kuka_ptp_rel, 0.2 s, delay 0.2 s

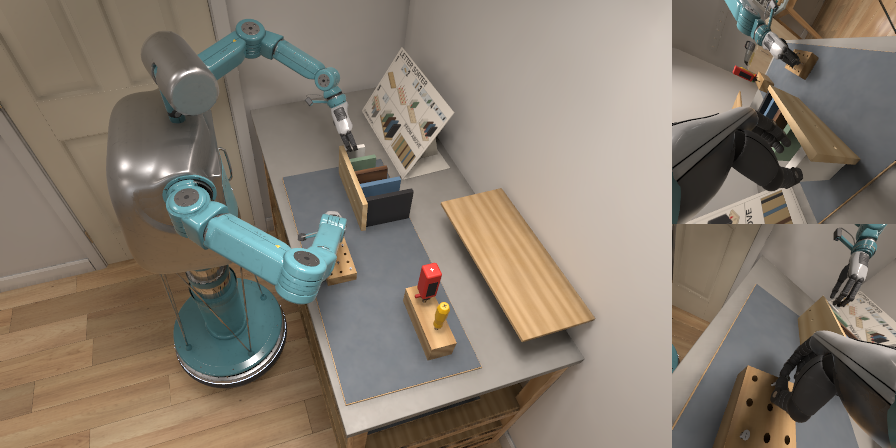R joints 96 52 -120 114 82 -22 -9, 414 -138 63, 2 5 -100, 34 94 5, 0, tips 18 38 106, 19 53 107, 6 44 67. L joints 105 44 -113 90 121 -38 -66, 556 162 161, 31 1 -95, -1 100 1, 36, tips 15 -22 124, 21 -72 125, 4 -73 125. Torso joints 326. Base. Camera 198 -1000 1219, 16 61 -78, 97 -26 0

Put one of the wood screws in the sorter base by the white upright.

R: PTP_REL {A1 1.46, A2 -0.49, A3 0.80, A4 1.60, A5 -2.64, A6 -1.85, A7 2.84}
L: PTP_REL {A1 -0.06, A2 0.00, A3 0.04, A4 -0.08, A5 0.06, A6 -0.04, A7 -0.10}
L: GRIP(36.2)
